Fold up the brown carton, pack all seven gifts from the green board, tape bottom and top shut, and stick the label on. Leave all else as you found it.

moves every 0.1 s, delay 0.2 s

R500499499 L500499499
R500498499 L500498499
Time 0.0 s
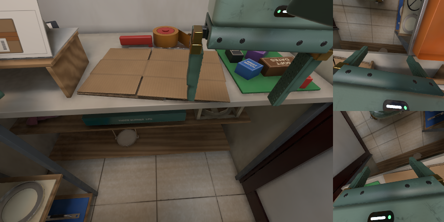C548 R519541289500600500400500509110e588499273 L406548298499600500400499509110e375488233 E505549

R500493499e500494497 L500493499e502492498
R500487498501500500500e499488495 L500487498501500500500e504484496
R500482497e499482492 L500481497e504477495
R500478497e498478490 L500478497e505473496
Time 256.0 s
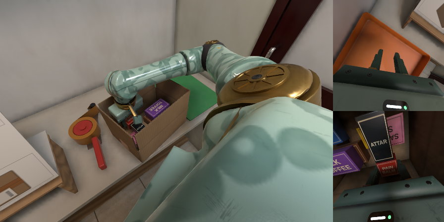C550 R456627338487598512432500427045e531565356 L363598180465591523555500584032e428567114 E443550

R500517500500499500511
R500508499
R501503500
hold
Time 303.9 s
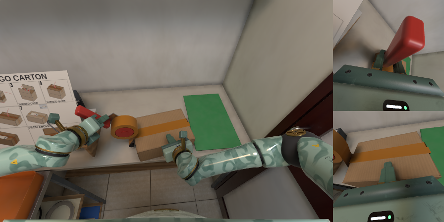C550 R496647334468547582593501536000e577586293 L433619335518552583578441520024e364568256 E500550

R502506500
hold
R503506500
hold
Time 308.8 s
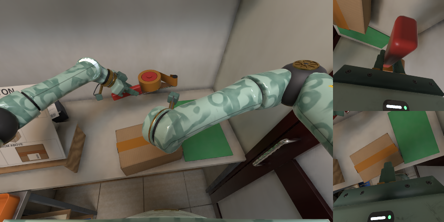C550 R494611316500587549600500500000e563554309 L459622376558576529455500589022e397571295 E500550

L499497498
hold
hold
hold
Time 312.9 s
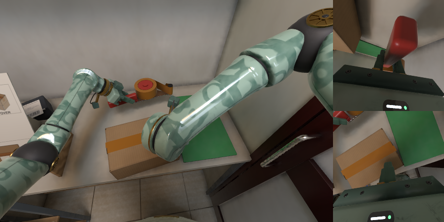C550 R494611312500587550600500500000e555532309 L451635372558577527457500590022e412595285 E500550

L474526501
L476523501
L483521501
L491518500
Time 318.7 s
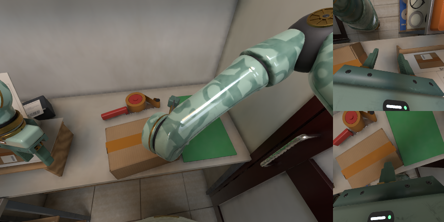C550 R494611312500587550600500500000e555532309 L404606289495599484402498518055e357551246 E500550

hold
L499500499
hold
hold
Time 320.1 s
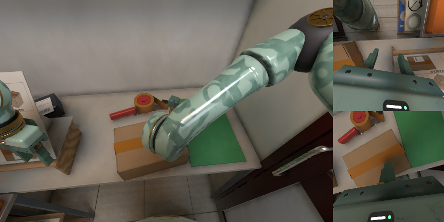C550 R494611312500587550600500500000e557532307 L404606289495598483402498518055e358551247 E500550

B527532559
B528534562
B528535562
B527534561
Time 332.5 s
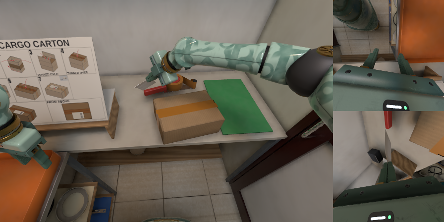C550 R475597370437570533539565435000e566546308 L404606287495598483402498518055e357549244 E500550

R507494497499509494500
R516488495498519489500
R520486495500525490500
R520490495503526495500
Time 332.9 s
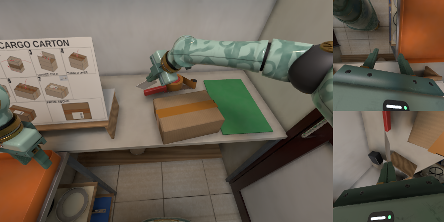C550 R478594369447575539535561429000e566538308 L404606287495598483402498518055e356549244 E500550

R520493496508526500500
R520495496511526503500
R519497495513526504500
R518499495514526504500
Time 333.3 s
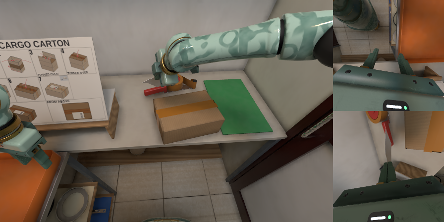C550 R485592367465573558514565426000e567529307 L404606287495598483402498518055e357549244 E500550

R517502495515525504500
R518505495515524504500
R519508494515525503500
R520511492515525503500
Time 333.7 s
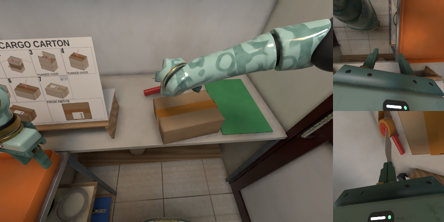C550 R494593365490556582482580443000e565533308 L404606287495598483402498518055e357549244 E500550

R520514491514526502500
R521517491513526502500
R521519490513527501500
R520518490512525501500e476535496
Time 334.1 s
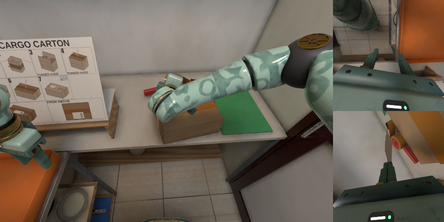C550 R503598362520539590463588470000e556545309 L404606287495598483402498518055e357549244 E500550

R512512492507516501500
R505505496503506500500
R501501499
hold
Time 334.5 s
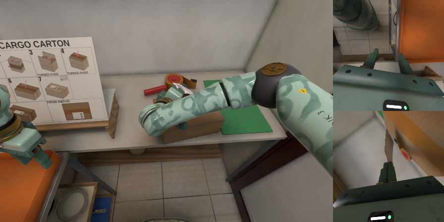C550 R508603359541529587457590490000e550554308 L404606287495598483402498518055e357549244 E500550

R501501500
R502508498499501501500
R503517497498501503500
R499520497498501506500
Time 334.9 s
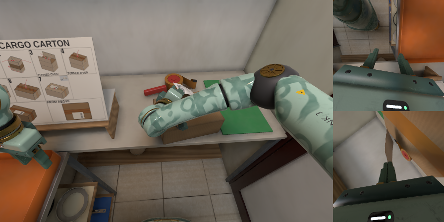C550 R509605359541529586457590490000e550555308 L404606287495598483402498518055e357549244 E500550

R495520497498500509500
R493518497497500512500
R494517498497500513500
R496517498496500514500
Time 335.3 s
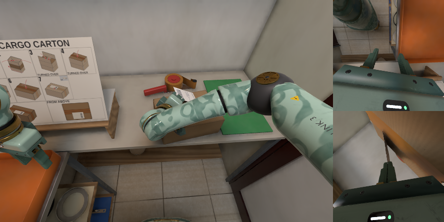C550 R507613358538537585447584488000e550559307 L404606287495598483402498518055e357549244 E500550

R497515499496500514513
R498509499498500509500
hold
hold
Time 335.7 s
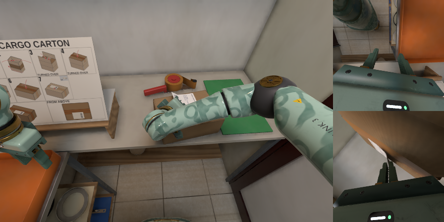C550 R505619358531546583433572485013e553561307 L404606287495598483402498518055e356549244 E500550

R500499499
R498496497e499496501
R495493494e497494502
R493491493
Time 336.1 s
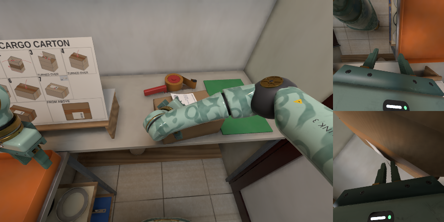C550 R505619357531547583433572484013e553561307 L404606287495598483402498518055e357549244 E500550

R493491493500500500500
R493492493
R494492493
R496494496
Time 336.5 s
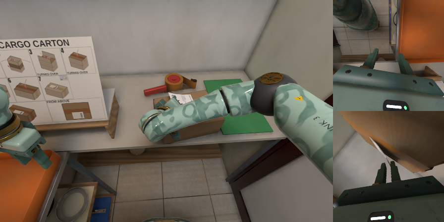C550 R502615354530547583433572484013e551559307 L404606287495598483402498518055e357549244 E500550

hold
hold
hold
hold
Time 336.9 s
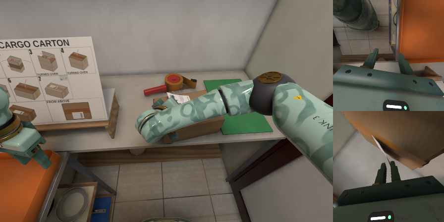C550 R501614353530547583433572484013e550559307 L404606287495598483402498518055e357549244 E500550

hold
R503505502498500503500
R507510504496500505500
R508512505494499506500
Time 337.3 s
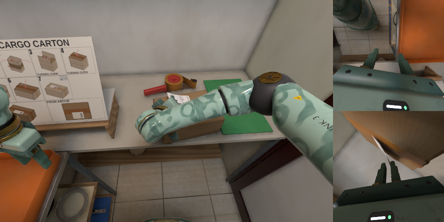C550 R501614353530548583431571484013e551559307 L404606287495598483402498518055e357549244 E500550

R507511504493499508506
R506508503491500510500
R504505501489500513508
R503503501487499514500
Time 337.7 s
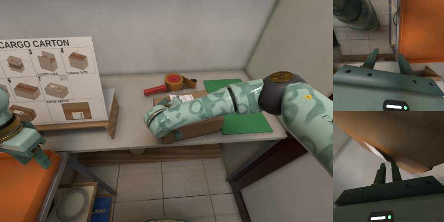C550 R504619355523559577424561476019e558558307 L404606287495598483402498518055e357549244 E500550

R502502500486499515505
R502502500486499516500
R502503499486499516505
R502503499486499515500
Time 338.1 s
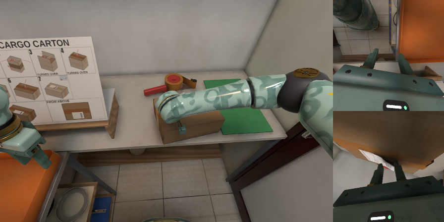C550 R505620355507576565414537466030e568556307 L404606287495598483402498518055e357549244 E500550

R501502499487499514500e520497495
R501501500492500509500
R500500500497500504500
hold
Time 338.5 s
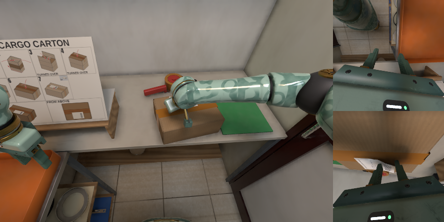C550 R505621355491585551409515461035e576556305 L404606287495598483402498518055e356549244 E500550

hold
hold
hold
R500500499
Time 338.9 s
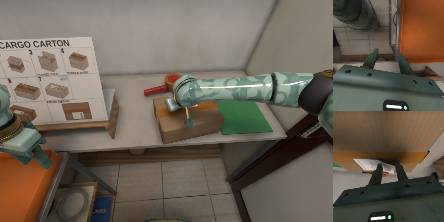C550 R505621355491586551409513461035e576556305 L404606287495598483402498518055e357549244 E500550

hold
R500500499
hold
hold
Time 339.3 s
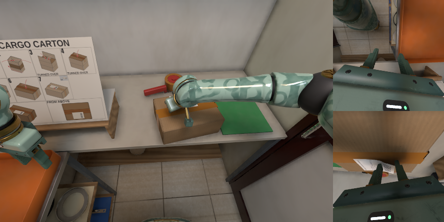C550 R505621355491586551409514461035e576556305 L404606287495598483402498518055e357549244 E500550

R499501500496494504504
R498501500493489507507
R499501501491486509500
R498501501491486510503
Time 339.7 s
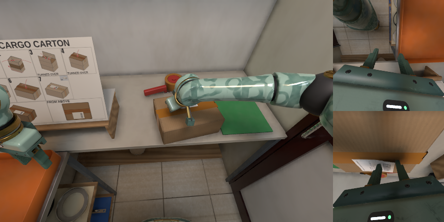C550 R505622355483587546412507453042e579556304 L404606287495598483402498518055e357549244 E500550

R498501501491486510500
R498499500492487509500
R500499500495491506500
R500500500
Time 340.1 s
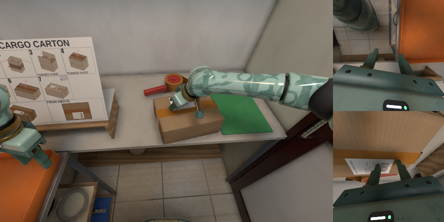C550 R504622356463588529423489437044e584558302 L404606287495598483402498518055e357549244 E500550

hold
hold
R499501500
R499504500500500501500
R499506500
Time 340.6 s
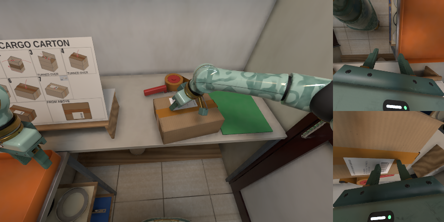C550 R504622356460588527425486435045e584559301 L404606287495598483402498518055e357549244 E500550

R500500500500500500500
hold
hold
hold
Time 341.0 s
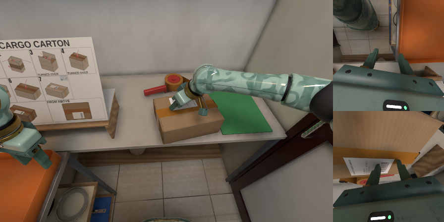C550 R504621356461588527425487435044e584559301 L404606287495598483402498518055e357549244 E500550

hold
hold
R497499498500500501512
R495499496500500501524
R495500495
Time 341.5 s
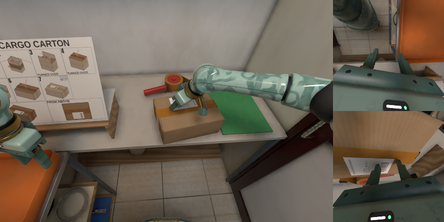C550 R504621356460588527425486435046e584559301 L404606287495598483402498518055e357549244 E500550

R495500494500500500511
R494500493
R495500495
R496500496
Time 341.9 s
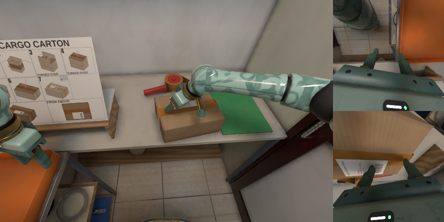C550 R502621354460587528425487435080e584559301 L404606287495598483402498518055e357549244 E500550

hold
hold
R501490500500494494480
R504482501502487487464
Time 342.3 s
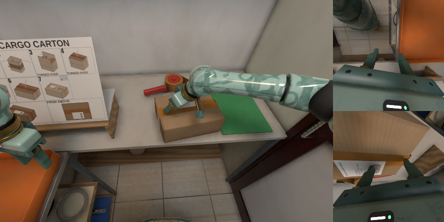C550 R501621353460587528425487435080e583559302 L404606287495598483402498518055e357549244 E500550

R508483503504482482500
R512490504504479479485
R515493506504478477500
R515494507504477477484
